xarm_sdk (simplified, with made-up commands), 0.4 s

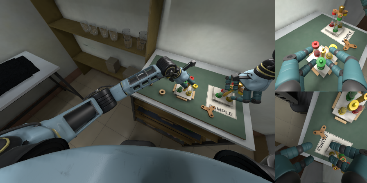R 367 -421 182, -6 0 -100, 100 1 -6, 35, tips 19 -26 110, 19 25 110, -19 25 110, -19 -26 110. L 483 -264 138, 23 -74 -63, -96 -30 0, 39, tips 19 28 131, 19 -27 131, -19 -18 131, -19 18 131. Base. Camera 123 1 552, 54 4 -84, 6 -100 0
right.set_servo_cartesian([367.1, -420.9, 181.9, -176.8, -0.2, 90.8])
right.set_gripper_position(267)
right.move_thumb(18.6, -25.8, 110.3)
right.move_index(18.6, 25.5, 109.9)
right.move_middle(-18.6, 25.3, 110.3)
right.move_ring(-18.6, -25.6, 110.1)
left.set_servo_cartesian([483.2, -264.4, 137.9, -179.9, -51.0, -72.9])
left.set_gripper_position(294)
left.move_thumb(18.6, 27.6, 131.4)
left.move_index(18.6, -27.3, 131.2)
left.move_middle(-18.6, -18.5, 131.1)
left.move_ring(-18.6, 18.4, 131.0)
base.move(0.0, 0.0, 0.0)

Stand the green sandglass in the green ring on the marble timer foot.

right.set_servo_cartesian([367.1, -420.8, 182.0, -176.9, -0.2, 90.8])
right.set_gripper_position(269)
right.move_thumb(18.5, -25.3, 110.4)
right.move_index(18.6, 25.6, 109.8)
right.move_middle(-18.6, 25.7, 109.8)
right.move_ring(-18.6, -26.3, 110.5)
left.set_servo_cartesian([483.5, -263.9, 134.3, -179.9, -50.9, -72.9])
left.set_gripper_position(291)
left.move_thumb(18.6, 27.8, 131.2)
left.move_index(18.6, -26.7, 131.2)
left.move_middle(-18.6, -8.0, 127.7)
left.move_ring(-18.6, 8.0, 127.7)
base.move(-0.1, 0.0, 0.0)
